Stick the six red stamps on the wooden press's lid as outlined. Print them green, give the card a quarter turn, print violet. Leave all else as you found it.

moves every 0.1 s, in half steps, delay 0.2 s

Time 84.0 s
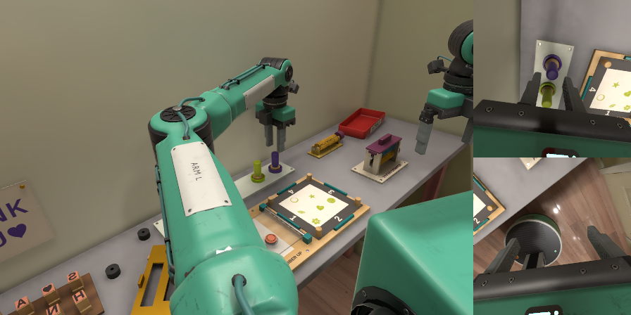C531 R607589395500600500597500525110e695549369 L522608444500600499561499421036e474557363

L497498498
hold
L495498496
Le501494498
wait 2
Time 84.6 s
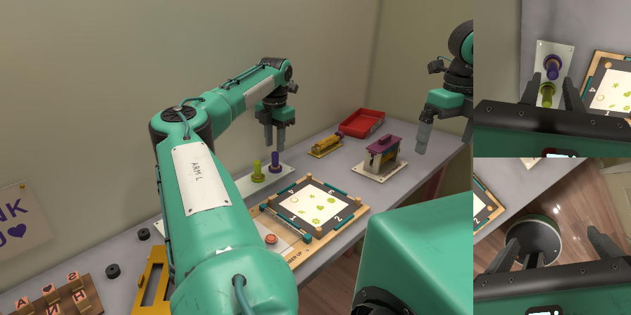C531 R607589395500600500597500525110e695549369 L521608443500600499561499421036e473557363

hold
L502518497501498498500
L502538497
L502546497
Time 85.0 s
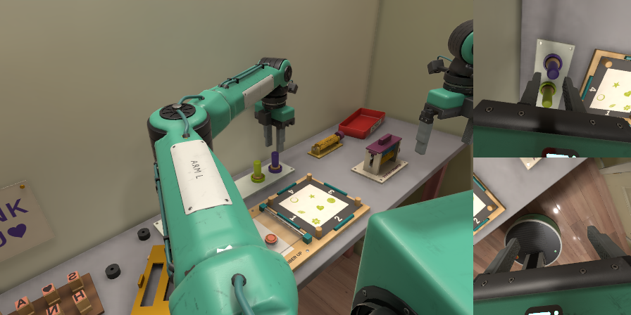C531 R607590395500600500597500525110e695549369 L521608443500600500561500421036e473557363

L500540497502500501500
L500528497
L498512496
hold
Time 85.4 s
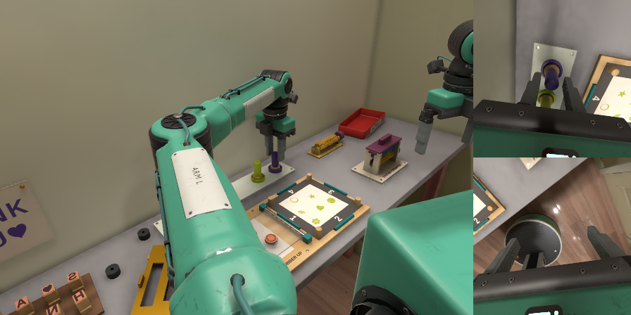C531 R607590395500600500597500525110e695549369 L522617443500600500562500421036e473561363

L498498499
L498498499500500500483
hold
hold
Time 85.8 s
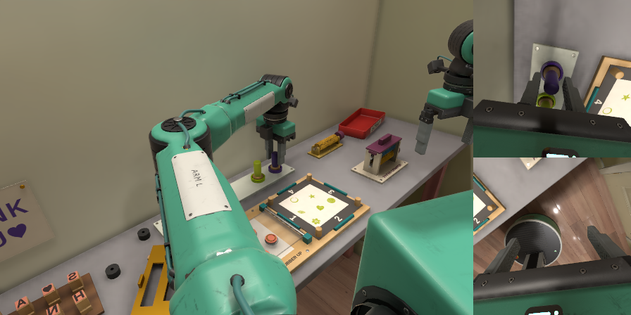C531 R607589395500600500597500525110e695549369 L522618443500600500562500421031e473562363

hold
L500496497500500500497
L500486497
L498472496
L495454486
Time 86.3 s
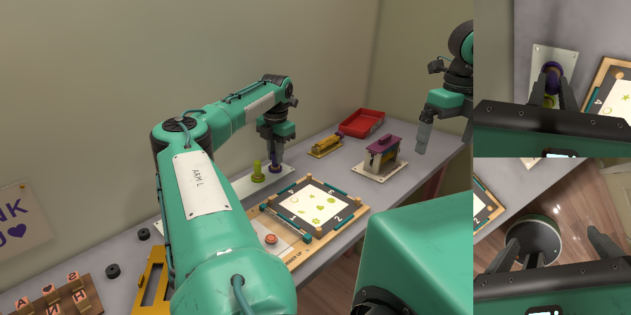C531 R607589395500600500597500525110e695549369 L522618443500600500562500421021e473562363

L493442469e478468493
L491454437e446472478
L484474409e422488467
L481492394e417500461
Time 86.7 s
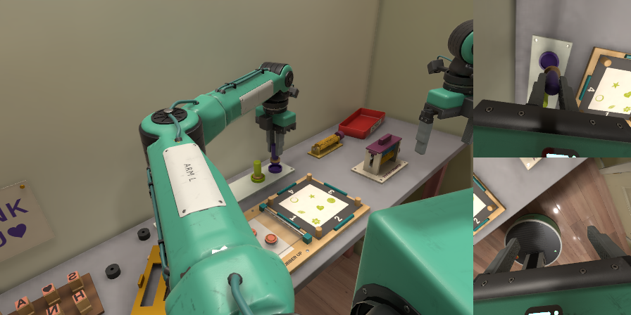C531 R607589395500600500597500525110e695549369 L521608437500600501562501421021e466556360

L482496392e422498457
L484500391498500499500e429502458
L485498389e433502456
L483498388e437500454
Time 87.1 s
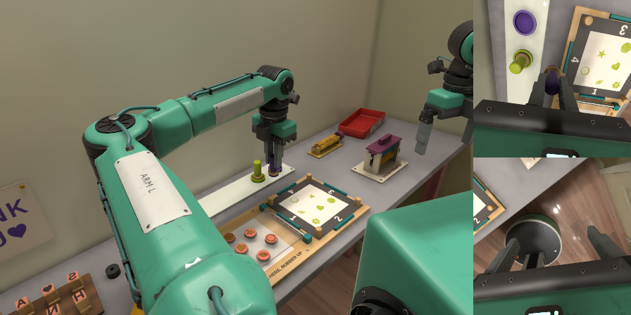C531 R607589395500600500597500525110e695549368 L517607414500600501562501421021e448555350

L482500390e443498453
L484498391
L484500391
L484500394
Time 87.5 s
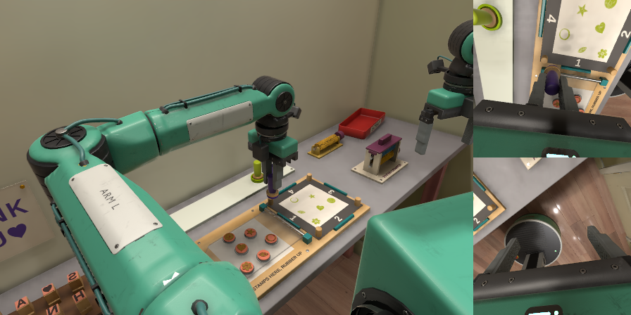C531 R607590395500600500597500525110e695550369 L514607391500600501562501421021e435554340

L485504402
L488514427
L493522457
L498518480
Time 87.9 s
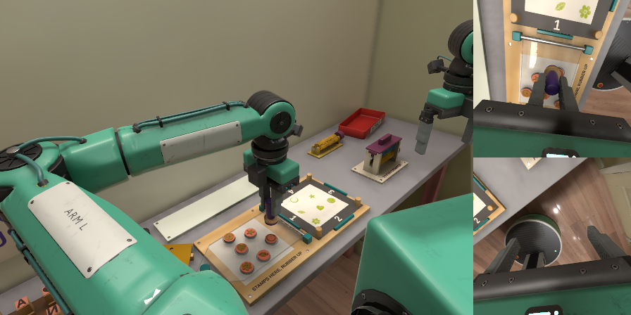C531 R606589395500600500597500525110e695550369 L511608373500600501562501421021e428555332

hold
hold
hold
hold
hold
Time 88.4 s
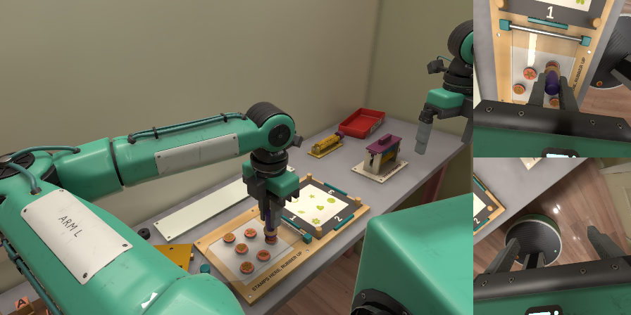C531 R606589395500600500597500525110e695550369 L511611369500600500562500421021e426557330

L501500498
hold
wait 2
Re499490502 L501514498
L500528497
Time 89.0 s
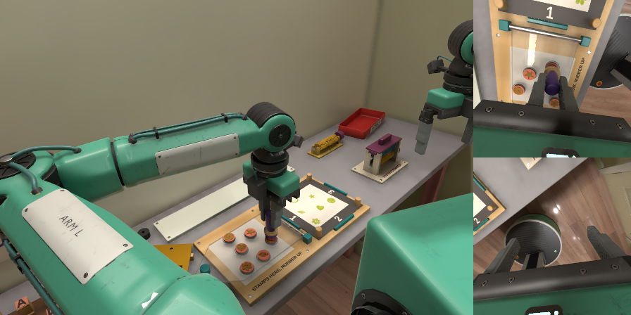C531 R606589395500600500597500525110e695550369 L511611369500600500562500421021e426557330

L500522497
hold
L500492497
L496478489
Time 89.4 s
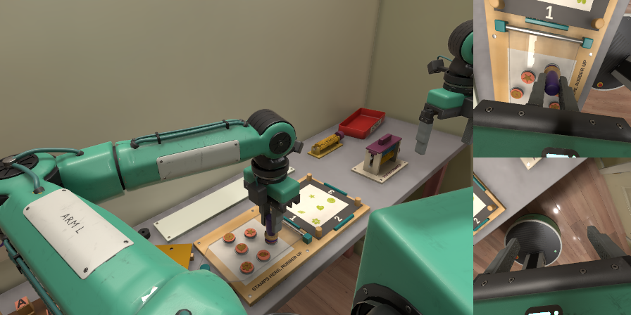C531 R607589395500600500597500525110e695548368 L511614369500600500562500421021e426558331

L479478456
L463490423
L471510439
L488524476
